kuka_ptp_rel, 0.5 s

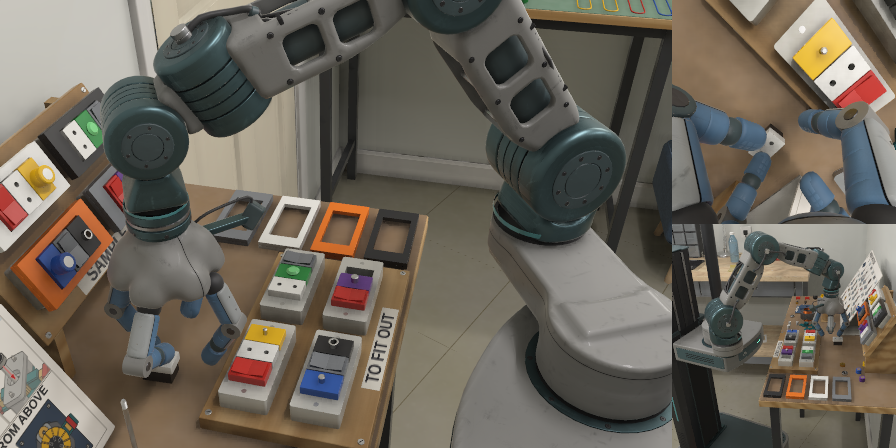R joints 45 -94 28 92 1 60 -60, 457 198 904, 1 0 -100, -31 95 0, 48, tips 0 -33 129, 33 0 158, 0 34 127, -33 0 158. Torso joints 553. Base. Camera 37 584 1453, 41 -70 -58, -86 -51 0

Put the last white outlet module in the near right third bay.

PTP_REL {A1 -2.85, A2 4.58, A3 2.16, A4 -4.41, A5 -0.14, A6 2.16, A7 -4.13}
GRIP(47.7)
